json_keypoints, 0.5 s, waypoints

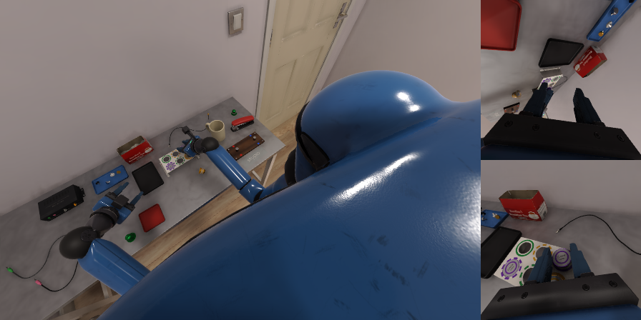R 614 -111 861, 76 33 -56, 41 -91 1, 36. L 495 151 943, 63 -49 -60, 77 28 58, 51. Base. Camera 80 -42 1538, 37 -31 -88, -65 -76 0
{"right": {"points": [523.0, -150.6, 928.7, 602.4, -84.9, 861.2, 625.2, -136.1, 861.5]}, "left": {"points": [419.1, 209.6, 1014.9, 522.1, 160.4, 963.7, 467.7, 140.8, 922.4]}, "base": [0.0, 0.0, 0.000]}

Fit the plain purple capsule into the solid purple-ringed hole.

{"right": {"points": [523.5, -150.8, 922.8, 599.9, -78.2, 855.3, 628.9, -143.0, 855.7]}, "left": {"points": [419.0, 209.6, 1014.9, 522.1, 160.4, 963.7, 467.7, 140.8, 922.4]}, "base": [0.0, -0.1, 0.000]}
